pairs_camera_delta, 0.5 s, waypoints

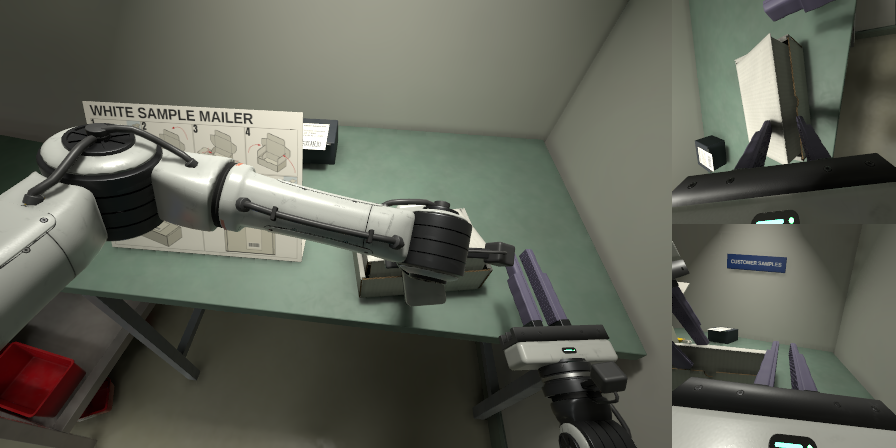R 302 58 535, -4 -82 58, 100 -2 4, 20. L 126 63 566, 12 16 98, 9 98 -17, 47. Base. Head 2 50. Camera 582, 0 -64 -77

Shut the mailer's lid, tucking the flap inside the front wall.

R: position x=+0 y=+0 z=+0 | L: position x=+1 y=+9 z=+0 rotation rx=-15.5 ry=+1.3 rz=-1.1 grip=+7 | base forward=+0 left=+0 turn_left=+0.0 | head pan=-0.1 tilt=+0.0
